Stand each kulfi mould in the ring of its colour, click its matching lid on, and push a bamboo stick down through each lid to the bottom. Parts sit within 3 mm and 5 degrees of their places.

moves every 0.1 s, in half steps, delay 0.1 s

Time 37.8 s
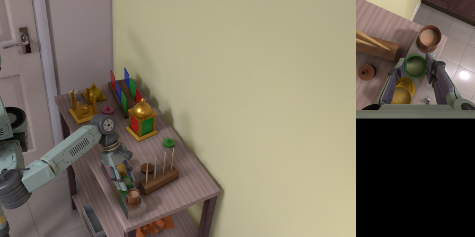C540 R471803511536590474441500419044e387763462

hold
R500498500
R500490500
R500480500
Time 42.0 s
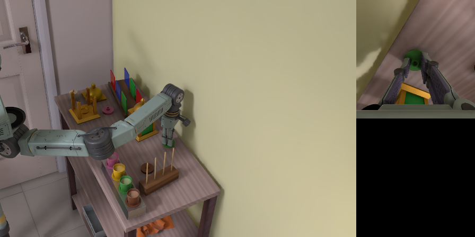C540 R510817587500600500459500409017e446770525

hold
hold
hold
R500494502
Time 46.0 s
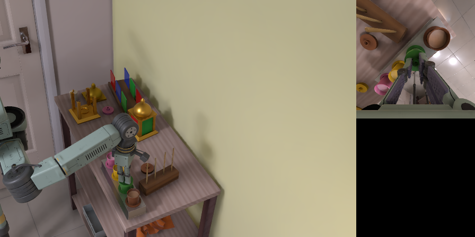C540 R470797511501600500471500404014e396760467

hold
R502522498500500502517
R502514498
R500508498
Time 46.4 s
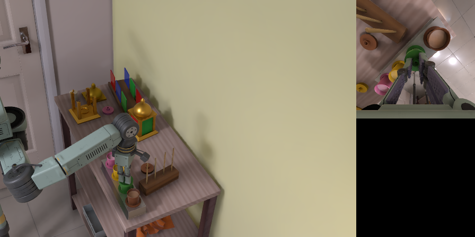C540 R470797511500600500471500404017e396760467

R500498500
R500488498
R500474504
R492462531500498496500
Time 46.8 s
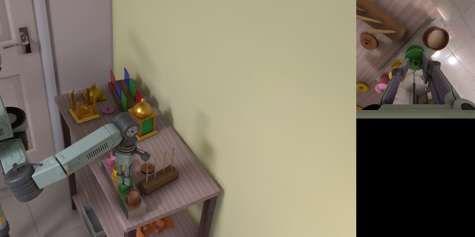C540 R470794511500600500471500404031e396759467

R485460561499496492500
R479474587495492486500
R476490602495486482500
R474502608496482480500
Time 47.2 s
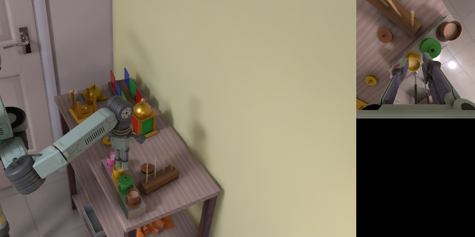C540 R466788528510600497477500403031e398753470

R473506610498478478500
R474510606498476480500e529498518
R474512608500476480500e552518524
R476516608501476482500e560520531
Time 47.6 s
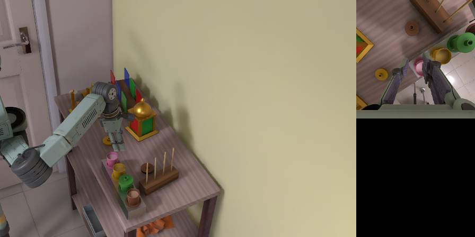C540 R460790552526597498494499400031e405752475

R476516606501476486500e555502538
R474516604501476492500
R472518606502476498500e568506559
R472520608502476504500e581522572
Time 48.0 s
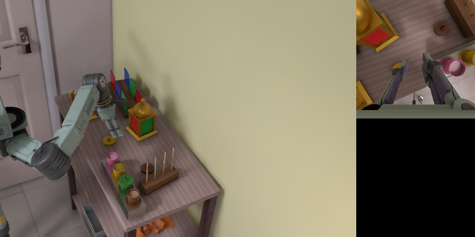C540 R455793576533594503512499401031e418752486

R474520608500476506500e574512580
R472520608499476512500e563500589
R472518606497476518500e557498595
R472520608494476520500e554502604
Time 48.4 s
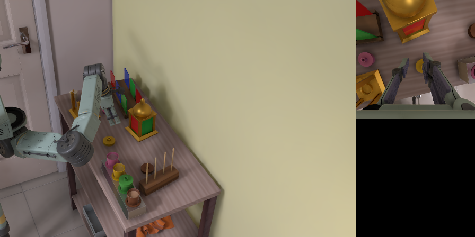C540 R448798599523597507530500405031e433753506

R472522604494476520500
R470524604492478521500
R472528604492480521500
R474530596493486515500
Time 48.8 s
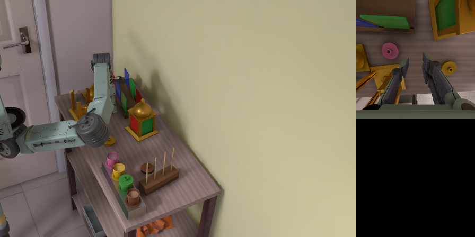C540 R442803622507600503545500411031e442755531

R475532588495490514500
R483530561497496508500
R491526535
R497516516
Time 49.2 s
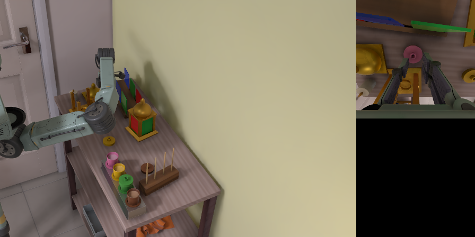C540 R438810637500600499549500413031e444758547

hold
hold
hold
R502514500
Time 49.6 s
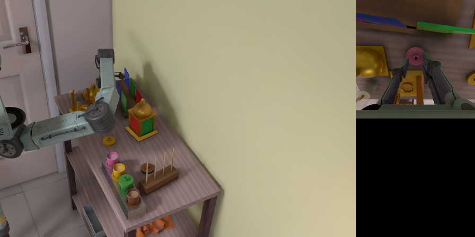C540 R438810637500600500549500413031e444758547

R502528498
R500532498
R500528498
R500516500
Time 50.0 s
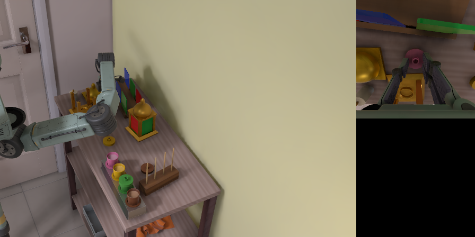C540 R438816637500600500549500413031e445761547

R500506500
hold
hold
R500500500500500500469
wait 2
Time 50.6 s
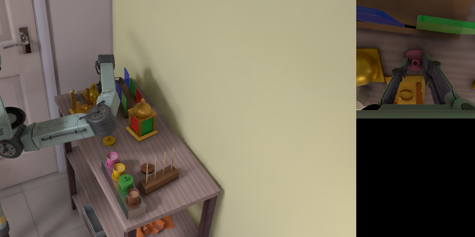C540 R438817637500600500549500413030e445761547

hold
hold
hold
hold
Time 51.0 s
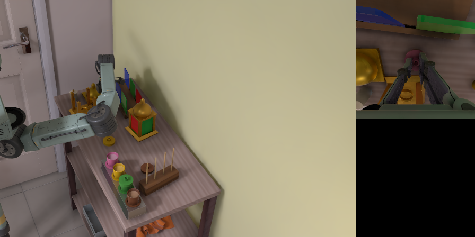C540 R438817637500600500549500413014e445761547

hold
R500496500
R500492500
R503480488
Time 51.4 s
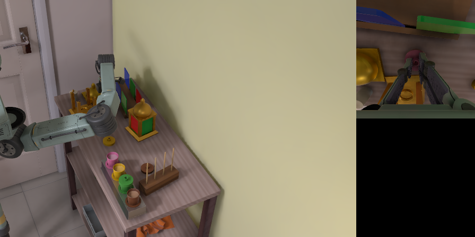C540 R438816637500600500549500413014e445761547

R507468466500500498500
R511460441502502494500
R514456419507506490500e487484411
R517458405507510487500
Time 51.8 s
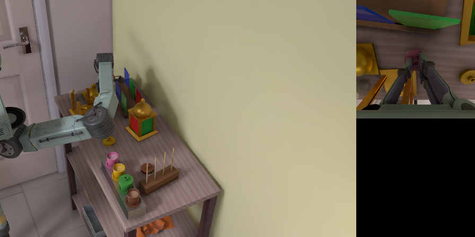C540 R440808625505600503547500412014e443757533

R520462401507512487500
R520464401505514486500
R520464399505514484500
R520466399503514486500
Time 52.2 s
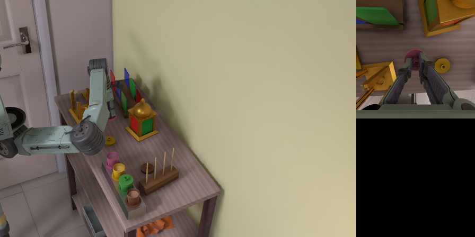C540 R444800603517598508538501408014e435754509

R520468399503514492500
R518468397500514500500e454516416
R518470395498514506500
R518472395495514512500
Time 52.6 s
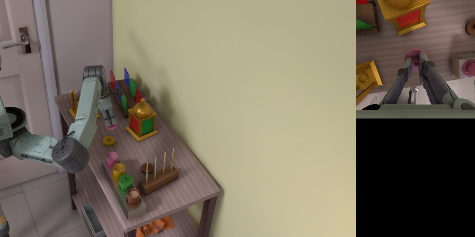C540 R448793581520598507529501404014e424757490

R518472395493514515500
R518476393492514519500e448494452
R518480395494514520500e439484453
R518488399497512518500e447496458
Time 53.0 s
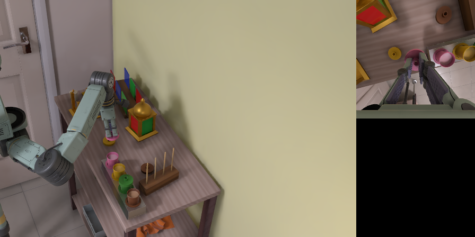C540 R452788558508600502519500402014e413756479

R516500403497508514500e447496462
R514516423497504510500e452490472
R508524454498502506500e469496482
R503522482
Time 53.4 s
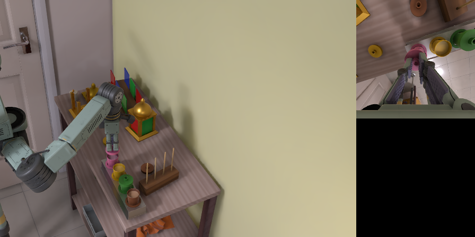C540 R455790542500600501515501401014e403756473

R502514494
hold
hold
R498506500
R498514500
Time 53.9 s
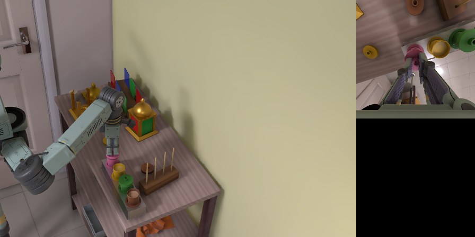C540 R455792541500600500515500401014e403757472

R498518500
R500520500
R500520500
R500520500
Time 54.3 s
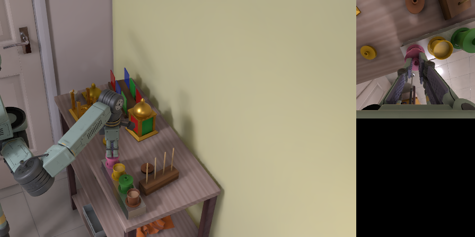C540 R455796541500600500515500401014e403759471

R500522500
R500528500
R500528500
hold
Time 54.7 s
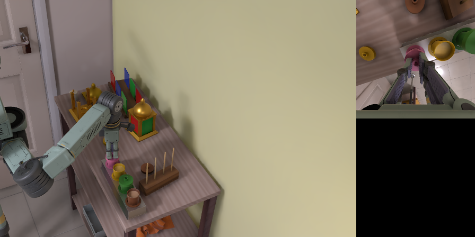C540 R454797541501600500514500401014e403759471

hold
R500520500500500502517
R500512500
R500506500
R500498500
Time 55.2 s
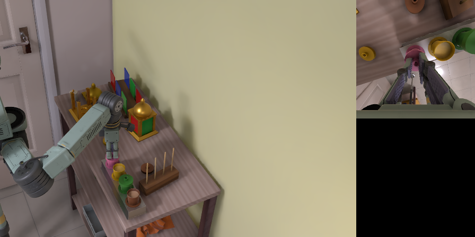C540 R455797541500600500514500401018e403759471

R500486500
R500474504
R496462524500500498500
R490462545500498494500
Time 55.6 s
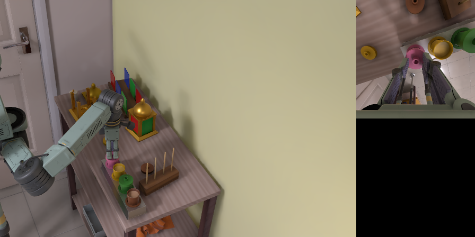C540 R454793542500600500514500401031e404756473

R486484571501498492500
R483514587501498492500
R481534593501498492500
R481540589
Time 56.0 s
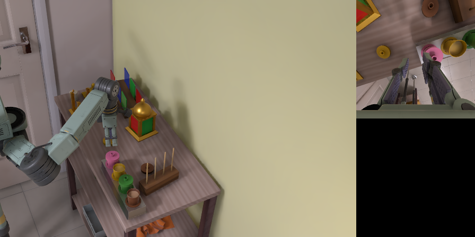C540 R451791558506600500516499401031e410751480

R481544587502498502500e563514547
R481550587501498508500e578536554
R484554577499498510500e568532555
R485550561499498508500
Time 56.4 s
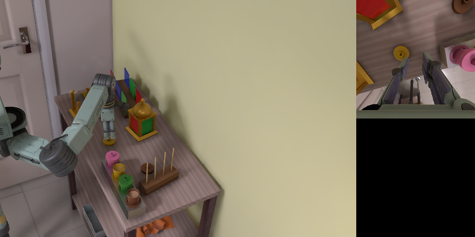C540 R447801577503600500517500401031e424754492

R489542541
R496532522
R500518506
hold
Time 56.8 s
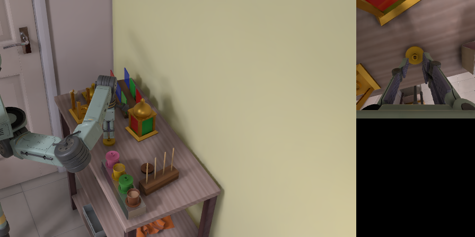C540 R446810585500600500518500402031e429756496

hold
hold
R500500500500500502500
R500502500
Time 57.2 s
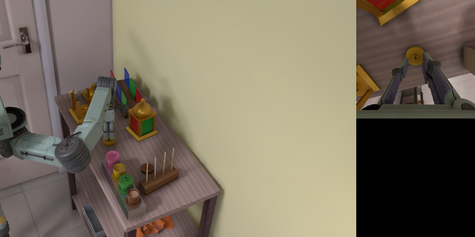C540 R445810585500600500518500402031e429757496

R500514500
R500528500
R500534500
R500530500
